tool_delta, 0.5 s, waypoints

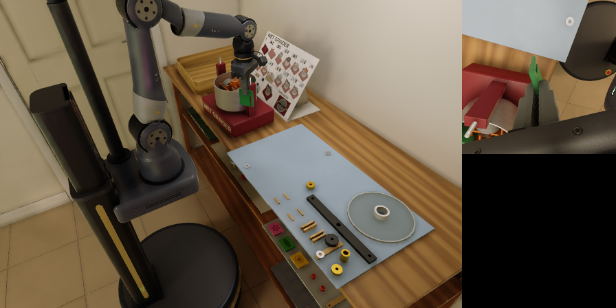R 13 567 1013, 0 100 -1, -50 0 -87, 4. Base. Camera 841, -5 65 76, 100 7 0

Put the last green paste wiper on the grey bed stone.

R397420499500500435496 B500500500
